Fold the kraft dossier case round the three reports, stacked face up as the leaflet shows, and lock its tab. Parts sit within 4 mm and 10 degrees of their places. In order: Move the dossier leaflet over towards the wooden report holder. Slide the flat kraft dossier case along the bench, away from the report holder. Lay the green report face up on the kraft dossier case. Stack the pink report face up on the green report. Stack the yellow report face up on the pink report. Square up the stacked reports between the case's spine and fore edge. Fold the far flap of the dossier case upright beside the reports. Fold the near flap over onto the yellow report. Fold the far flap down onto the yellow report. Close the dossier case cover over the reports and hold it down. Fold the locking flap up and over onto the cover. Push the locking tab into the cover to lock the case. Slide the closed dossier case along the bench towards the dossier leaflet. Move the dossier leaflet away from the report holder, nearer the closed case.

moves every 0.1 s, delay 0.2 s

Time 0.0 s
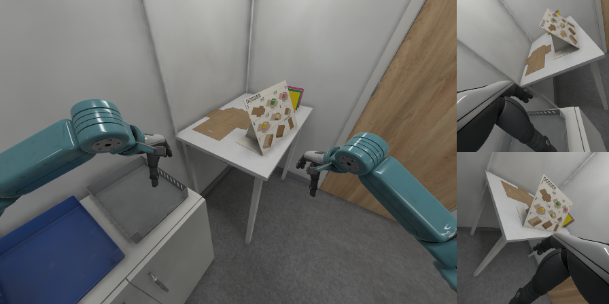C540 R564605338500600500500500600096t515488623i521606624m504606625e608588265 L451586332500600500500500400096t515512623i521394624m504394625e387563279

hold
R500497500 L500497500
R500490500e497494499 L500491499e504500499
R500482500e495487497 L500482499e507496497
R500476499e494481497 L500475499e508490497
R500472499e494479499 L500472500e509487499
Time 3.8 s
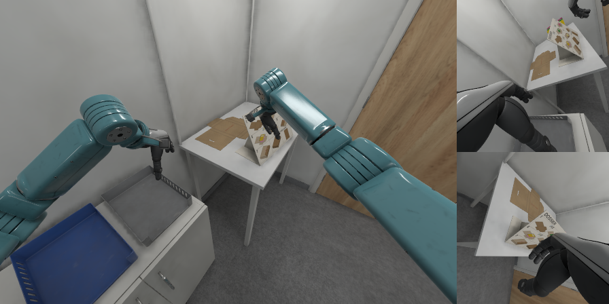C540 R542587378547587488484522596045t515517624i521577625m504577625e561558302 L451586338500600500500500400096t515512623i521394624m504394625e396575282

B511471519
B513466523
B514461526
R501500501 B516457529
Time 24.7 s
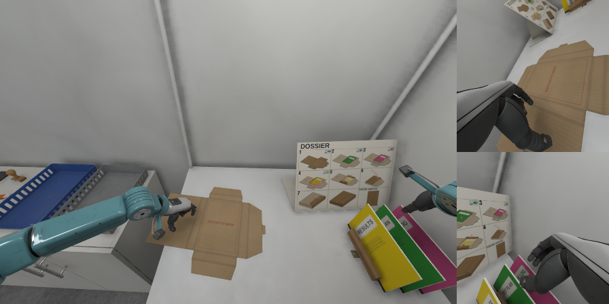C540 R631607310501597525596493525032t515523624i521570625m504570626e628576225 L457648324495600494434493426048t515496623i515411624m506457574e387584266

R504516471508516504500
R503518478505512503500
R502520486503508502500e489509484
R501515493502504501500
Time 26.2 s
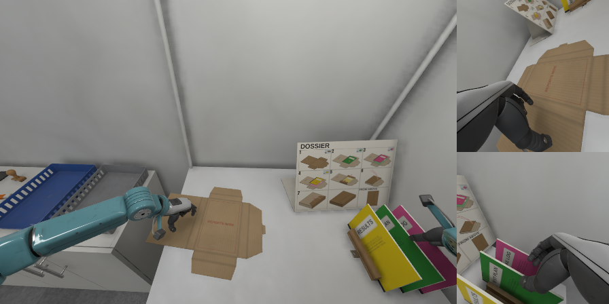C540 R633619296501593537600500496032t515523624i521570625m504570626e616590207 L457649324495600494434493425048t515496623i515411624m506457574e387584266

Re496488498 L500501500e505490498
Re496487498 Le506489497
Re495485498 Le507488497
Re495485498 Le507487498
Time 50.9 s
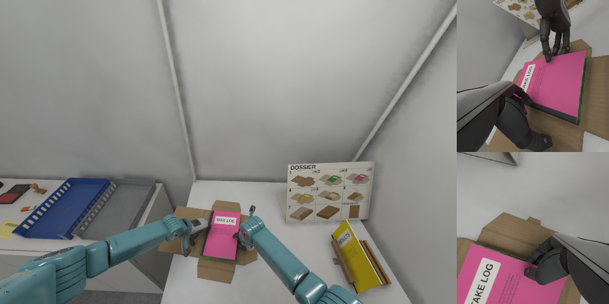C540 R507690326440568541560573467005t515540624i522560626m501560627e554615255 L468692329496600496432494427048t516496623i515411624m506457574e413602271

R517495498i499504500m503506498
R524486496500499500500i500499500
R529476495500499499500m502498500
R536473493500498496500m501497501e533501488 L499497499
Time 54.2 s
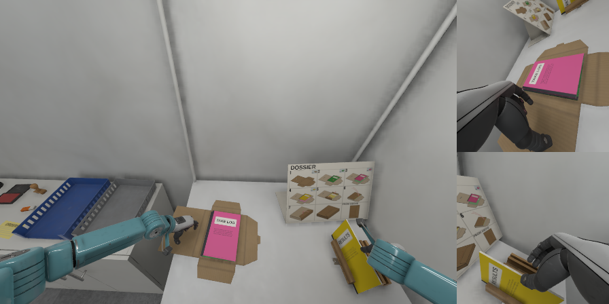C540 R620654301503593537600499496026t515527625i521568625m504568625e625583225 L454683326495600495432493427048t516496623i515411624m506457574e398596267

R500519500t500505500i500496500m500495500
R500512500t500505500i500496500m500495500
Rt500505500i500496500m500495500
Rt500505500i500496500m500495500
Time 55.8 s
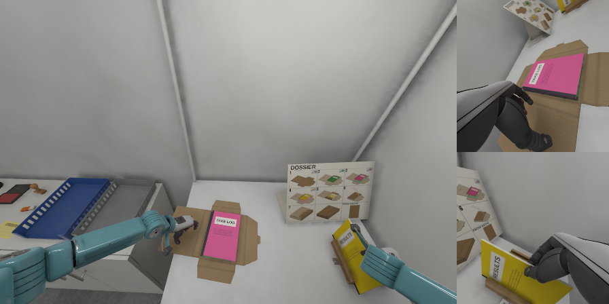C540 R619660300504593537600498496000t515541624i518554625m504554625e622586225 L454683326495600495432493427048t516496623i515411624m506457574e398596267

R500467500e512477505
R500473501
R500482500
R499491500
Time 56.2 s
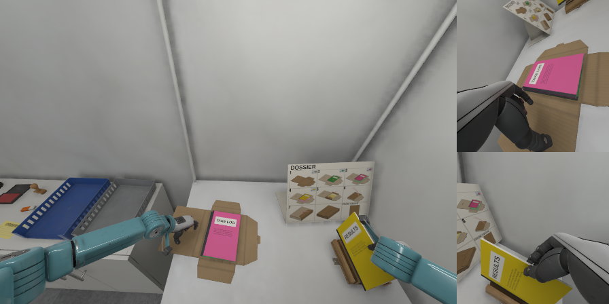C540 R619648300504593537600498496000t515541624i521554625m504554625e627578225 L454683326495600495432493427048t516496623i515411624m506457574e398596267

hold
hold
hold
R479499505504500505500
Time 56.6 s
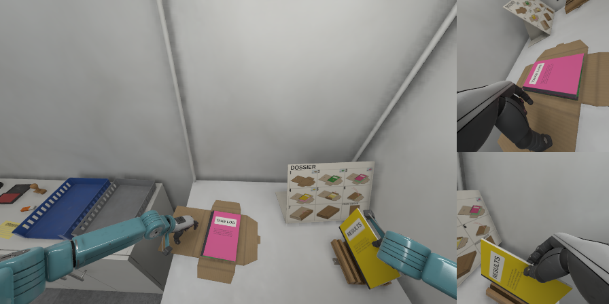C540 R618641300504593537600498496000t515541624i521554625m504554625e629574226 L454683326495600495432493427048t516496623i515411624m506457574e398596267

R457500509507501510500
R446503511508501513500e481535502 L500500500
R446507511508500513500e477535504
R446509512507500512500e475535506
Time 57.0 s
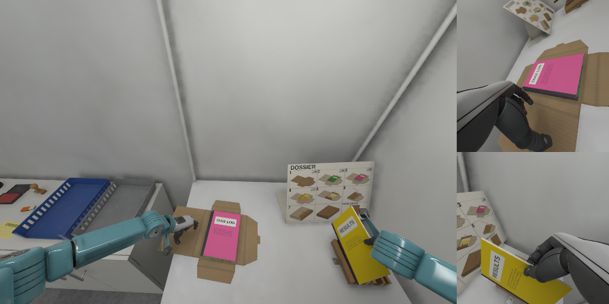C540 R610641302497591542600505495000t516541624i521554625m504554625e626580226 L454683326495600495432493427048t516496623i515411624m506457574e398596267

R447510511506500512500e473534507
R447510512505500513500e471531508
R447511512503500513500t504537479m501485492e470529509
R446511512502500513500e468527512
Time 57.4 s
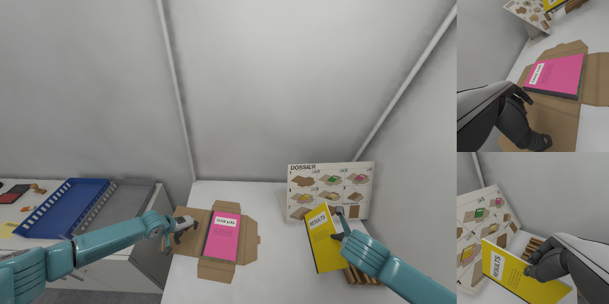C540 R586644308482584550597523496000t516541624i521554625m504554625e615595228 L454683326495600495432493427048t516496623i515411624m506457574e398596267

R447511512501500513500e467524513
R447510512500500513500e466521514
R447510512499500513500i498477488m497484491e465519514
R447510512498500513500e465517514
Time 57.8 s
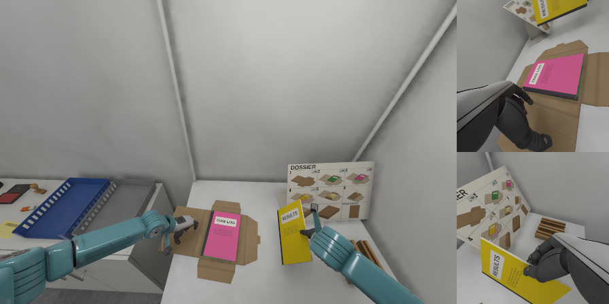C540 R563649313467578553591541497000t517541624i521554625m508554625e602607233 L454683326495600495432493427048t516496623i515411624m506457574e398596267

R447510512498500513500e465514514
R447510512498500513500e465511513
R447511512499500513500
R447511512499500513500
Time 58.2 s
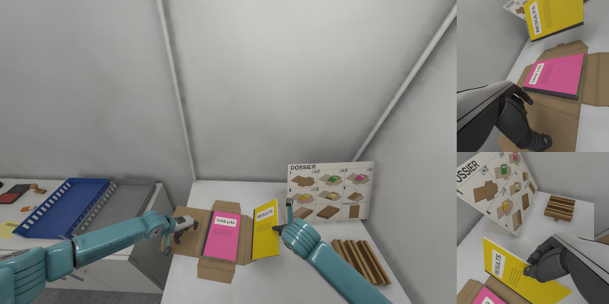C540 R540653318453572551582557495000t516541624i521554625m505554625e587614239 L454683326495600495432493427048t516496623i515411624m506457574e398596267

R447510512499500512500
R448510512498500512500
R450511512499500512500
R463515508499500510500
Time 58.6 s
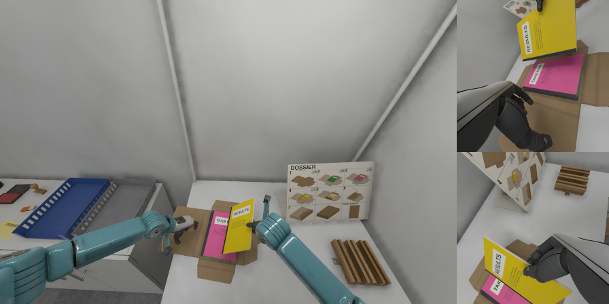C540 R517657323441564550571570494000t516541624i521554625m505554625e571618244 L454683326495600495432493427048t516496623i515411624m506457574e398596267

R477518504499500506500
R489514502500500503500
R494508502500500502500
R498504501
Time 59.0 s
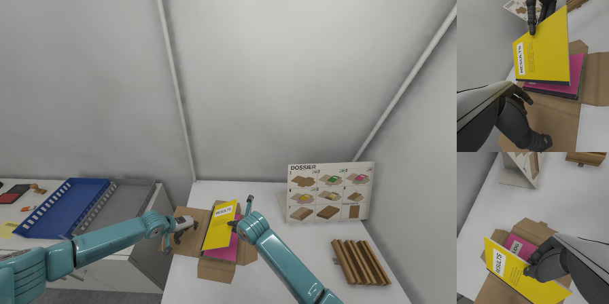C540 R501663327433556549561579492000t516541624i521554625m505554625e560618247 L454683326495600495432493427048t516496623i515411624m506457574e398596267

R499502500
hold
hold
R501500500
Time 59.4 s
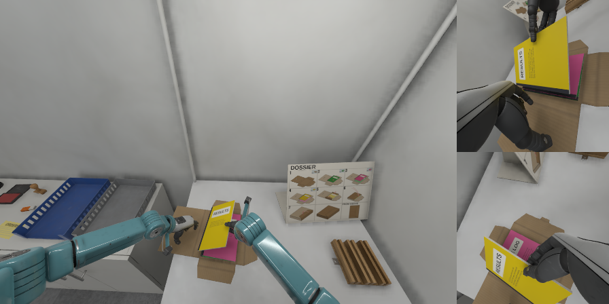C540 R499666327432555548559580492000t516541624i521554625m505554625e558618247 L454683326495600495432493427048t516496623i515411624m506457574e398596267

hold
hold
R501507499502498500500 L504501501
R502514499504497500500 L509503501
R503517499504496500500 L512504501
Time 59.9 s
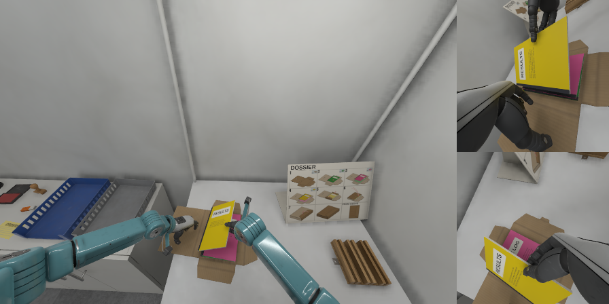C540 R499666327432555548559580492000t516541624i521554625m505554625e558618247 L454683326495600495432493427048t516496623i515411624m506457574e398596267

R503515499504496500500t502537479i498478488 L511504501
R502513499503497500500e505500500 L510504502
R502511499501499499500e503500502 L510504502
R506513499497502499500 L511503501
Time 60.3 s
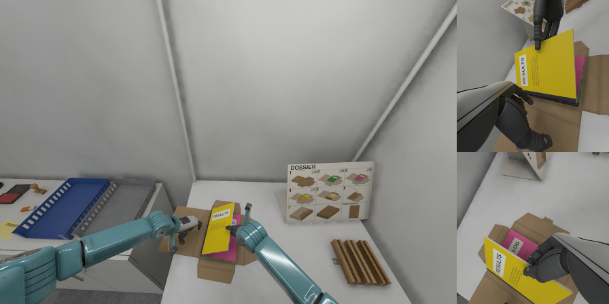C540 R500673327430553548560580500000t516541625i522554625m505554625e560618246 L459685327495600495432493427048t516496623i515411624m506457574e401597268

R511517499493504498500 L511503501
R513521499490505497500 L511503501
R512523499489505496500 L511504501
R509523499489504497500 L510504502
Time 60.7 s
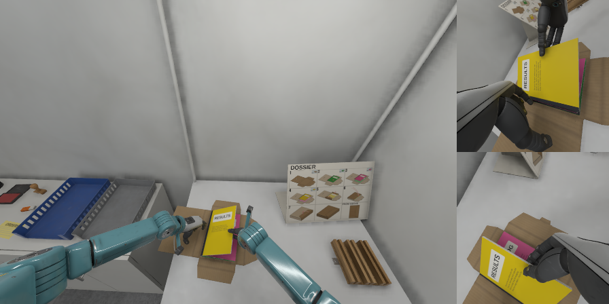C540 R503679326432557547562579494000t516541624i522554625m505554625e560618247 L463686328495600495432493427048t516496623i515411624m506457574e405599269

R507520499490503497500 L510504502
R505516499492502498500t501534481m500482489 L506507501
R503512500495501498500 L502511500
R502507500497501498500 L500512500
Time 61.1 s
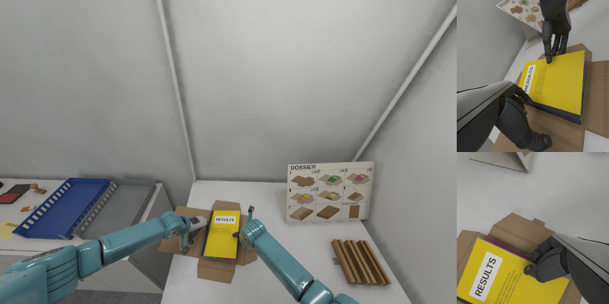C540 R506687326436565542563575480000t517543624i522556626m505555626e557616252 L467688328495600495432493427048t516496623i515411624m506457574e409601270

L500509500
R501501499i496473487
hold
hold
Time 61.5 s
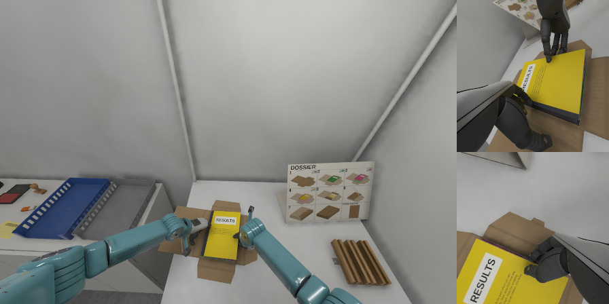C540 R507690326437567540563574476000t516543624i523557626m503556626e555616254 L468692329495600496432494427047t516496623i515412624m506457574e412602270

R501500500t501525488i497479491m502485492 Li500498501
Rt500509497i499493498m501495498
R501499500t500499500i499500500m499500500
R501499500t499499500i499501500m498501500
R501498500t500499499i500501499m499501499 Li500497500
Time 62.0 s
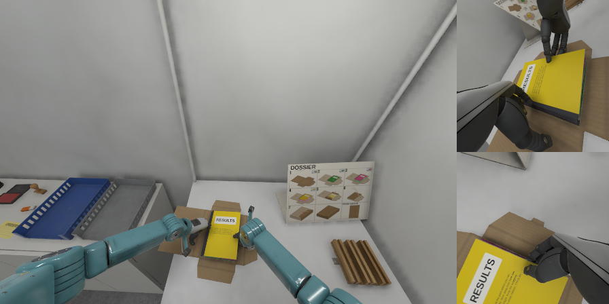C540 R507690326437567540564573476000t517543624i524558626m505556627e555616254 L468691329496600496432494427047t516496623i515412624m506457574e412602270

R502498500t500499499i500501499m500502499
R505498500t500495500i500504499m500505499
R508497500t499486500i499510499m501511498
R512497499t499487501i499511499m501511498
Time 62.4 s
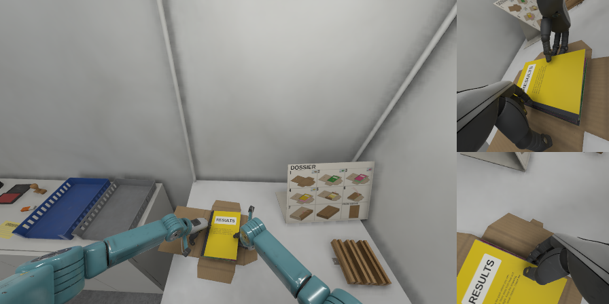C540 R508690326438568539564572476005t516540624i523561626m503559627e556616254 L468691329496600496432494427047t515496623i515412624m506457574e412602270

R517495498i499505500m502508498e517502495 Li500497500
R522487497501498500500t500497500i499498500m501502499e524502492 Li500497499
R525479497502496499500m500498500e528501490
R520481499504492497500m499496501 L500497500
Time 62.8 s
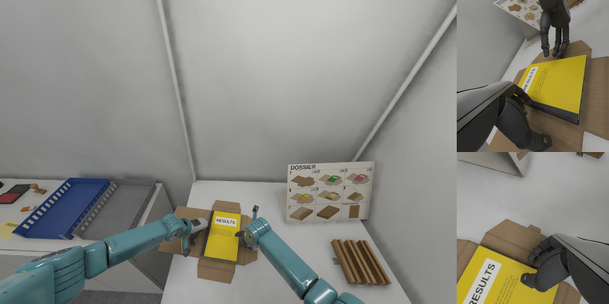C540 R512689325438568539564572476027t515528624i522571625m504570625e560616252 L468692328496600496432494427048t515496623i515411624m506457574e412602270

R513488500506487495500 L499491500
R507494502507484494500 L494483500i500501500
R504497502508484495500 L486479498
R503498503508484495500 L471483496i500502501e470485496
